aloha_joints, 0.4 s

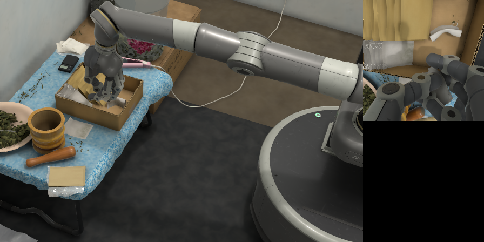R joints 77 78 -36 23 9 91 149, 151 -804 111, 1 -13 -99, -7 99 -13, 0, tips 0 16 165, 30 13 174, 0 33 180, -30 -12 171. Torso joints 237. Camera 1364 -131 1372, -67 -22 -71, -38 92 7
[1.340, 1.367, -0.630, 0.400, 0.165, 1.584, 2.592, 0.00, 0.000, 0.016, 0.165, 0.030, 0.013, 0.174, 0.000, 0.033, 0.180, -0.030, -0.012, 0.171, 0.237]

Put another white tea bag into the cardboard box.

[1.345, 1.370, -0.629, 0.396, 0.165, 1.584, 2.589, 0.00, 0.000, 0.019, 0.162, 0.030, 0.013, 0.173, 0.000, 0.011, 0.173, -0.030, -0.012, 0.171, 0.237]
